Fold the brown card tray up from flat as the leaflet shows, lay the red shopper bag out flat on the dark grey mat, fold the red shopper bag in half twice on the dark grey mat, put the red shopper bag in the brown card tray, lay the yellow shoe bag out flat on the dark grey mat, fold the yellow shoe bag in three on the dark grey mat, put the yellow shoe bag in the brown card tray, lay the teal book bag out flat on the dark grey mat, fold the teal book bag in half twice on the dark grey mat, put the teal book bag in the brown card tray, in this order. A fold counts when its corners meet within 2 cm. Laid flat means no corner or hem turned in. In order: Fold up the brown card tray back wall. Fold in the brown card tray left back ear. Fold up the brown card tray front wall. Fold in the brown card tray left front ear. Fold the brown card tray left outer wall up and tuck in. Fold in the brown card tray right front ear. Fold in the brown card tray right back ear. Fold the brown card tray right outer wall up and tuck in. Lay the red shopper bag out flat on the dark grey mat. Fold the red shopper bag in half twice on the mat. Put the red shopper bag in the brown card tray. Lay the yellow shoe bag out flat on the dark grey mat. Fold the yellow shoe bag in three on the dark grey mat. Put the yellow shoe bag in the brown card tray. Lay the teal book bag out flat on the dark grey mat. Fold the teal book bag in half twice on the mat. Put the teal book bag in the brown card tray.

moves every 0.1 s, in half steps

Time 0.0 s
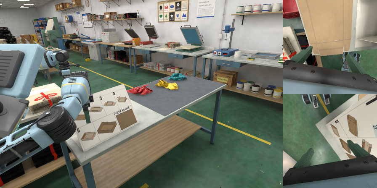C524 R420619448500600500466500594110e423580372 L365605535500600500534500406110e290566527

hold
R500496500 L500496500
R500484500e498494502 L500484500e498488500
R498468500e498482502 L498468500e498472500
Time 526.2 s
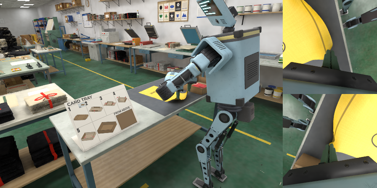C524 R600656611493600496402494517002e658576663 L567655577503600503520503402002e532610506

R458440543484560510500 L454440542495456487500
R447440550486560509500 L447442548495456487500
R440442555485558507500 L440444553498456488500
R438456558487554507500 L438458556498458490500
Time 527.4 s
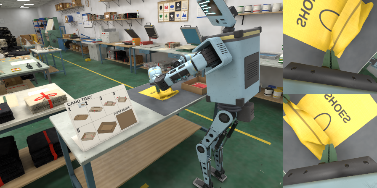C524 R562657647476597491470501595002e650583657 L530656612519598502588483456002e533604535

R464538534500510502500 L464538532498490502500
R469532527 L467530527
R469532527 L469530527500498502500
R469528527502500500500 L471530528
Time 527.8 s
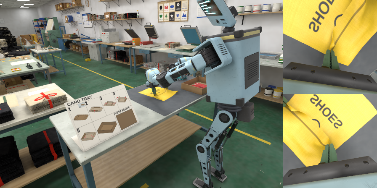C524 R555664654475596492474501597002e641588648 L522663619519598502590483460002e537602545

R471526527 L473526526
R481518516 L481518516
R493508506 L491506506
hold
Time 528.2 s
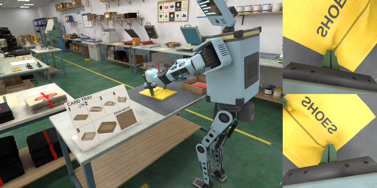C524 R550668658475597492474501597002e633589638 L518667622519598502590484460002e540600552

R500502500500500500500
hold
hold
hold
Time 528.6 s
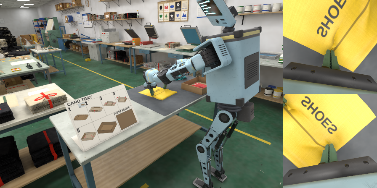C524 R550668658475597492474501597002e633589637 L518667622519598502590484460002e540600552

R500496500 L500498502
Re511502524 L500496502e495510497
R498496502e516506539 Le486520491
Re516510548 Le479526486
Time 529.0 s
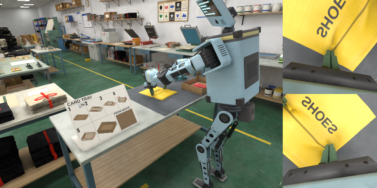C524 R551668658475597492474501597002e634590641 L518667622519598502590484460002e538602551

Re517508552 L498494502e477528486
Re517512552 Le475532487
R500496500e517516552 Le473536489
Re514518550 Le473538489
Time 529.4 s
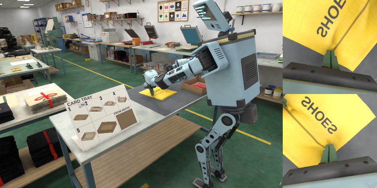C524 R550668658475597492474501597002e638593652 L518667623518598502590484460002e533609548

Re512520547 Le474542493
Re511524541 Le476542495
Re507524535 Le477540497
Re507524531 Le480538500
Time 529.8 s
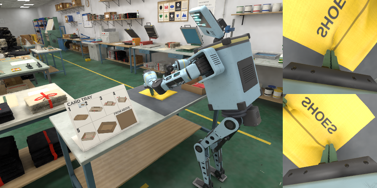C524 R550668658475597492474501597002e640598661 L518667623518598502590484460002e527619547

R500500500500500500500e506524527 Le482538502
Re503524524 Le484536503
Re502524520 L500500500e487534505
Re502524518 L500502500e487534505
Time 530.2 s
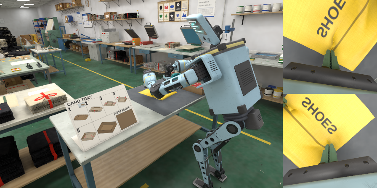C524 R550668658475597492474501597002e641604667 L518667623518598502590484460002e524627547

R500502500e501524516 Le487532505
Re501524514 Le489532506
Re500520512 Le491526508
Re500516510 Le493522506
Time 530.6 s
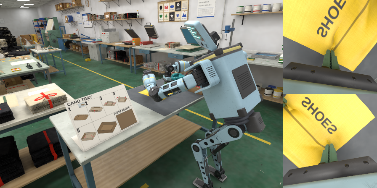C524 R550668658475597492474501597002e641609670 L518667622518598502590484460002e521634548

Re499514506 L500502500e493516506
R500504500e499512504 L500504500e495512505
Re501508504 Le498510502
hold
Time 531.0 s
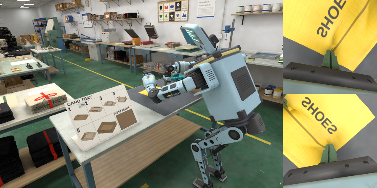C524 R550668658475597492474501597002e641611671 L518667622518598502590484460002e520637548

hold
hold
hold
R500502498500500500507 L500502502500500498510
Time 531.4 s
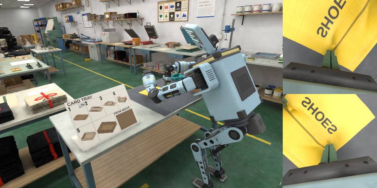C524 R550668658475597492474501597003e641611671 L518667623518598502590484460002e520637549

R500500498500500500513 L500500502500500498513e494492499
Le489486498
R500498502500500500503 L498498500498500500503
R498494511 L489496504e490478500
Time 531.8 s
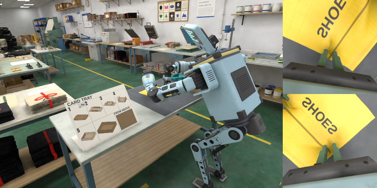C524 R550668658475597492474501597018e641611671 L518667623519598501590483460018e519635549

R494490520500500498508 L479490506500500500508e484466501
R493474524501500496500 L473474506500500502500e484458501
R494458522502500491518 L477458505499500506518e485452505
R500434512507500482500 L486434503499500515500e478434503
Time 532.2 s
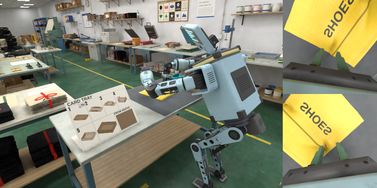C524 R549660663480598493474501597044e639607670 L513659624515599501591486460044e516626549

R506424501507502476500 L496422499497500517500e477424499
R505446495505502483500 L500446498499500513500e487450499
Le496482499
R500502502 L500502502
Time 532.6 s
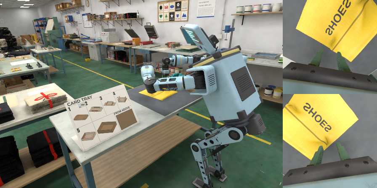C524 R550651663490599496475501597044e633600666 L513650624507600500592493461044e513615549

hold
R501504496502502500468 L506504499500498500468
R508532468502510491500 L531530492499478504500e495504485
R514562442503520485460 L554558485496460511462e496516478
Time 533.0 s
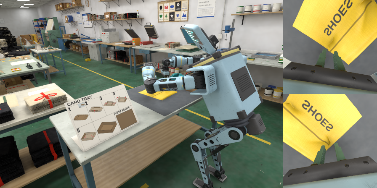C524 R551656658494600498480501598023e632601666 L517655623505600500596496471017e512615548

R512568449503520485470 L546564484496464509500
R507556476502514491500 L524554489499476504500
R502542502501506496500 L501544496500488502500
R499534515 L485534499
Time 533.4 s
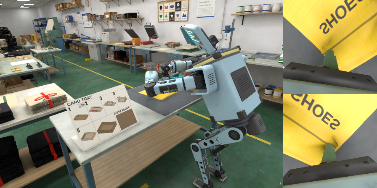C524 R553667654500600500489500599000e630607663 L521666621501600500599499486000e512621545

R498522521 L478522501
R499516523 L475516499
R498510521 L478510501
R498506519 L482506500
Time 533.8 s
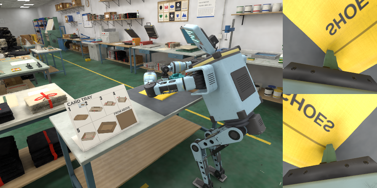C524 R552670659500600500489500599000e629609663 L516669621501600500599499486000e513622545

R497502517 L482502500
R497498517 L484498501
R498478511 L490476502
R499454504 L496454501
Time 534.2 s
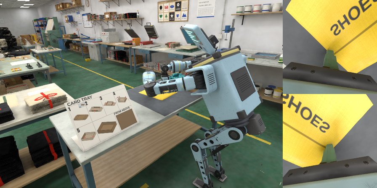C524 R552667662500600500489500599000e629608662 L513666621501600500599499486000e512621545

R500442500 L500442500
R500446500 L500446500
R500468500 L500468500
hold
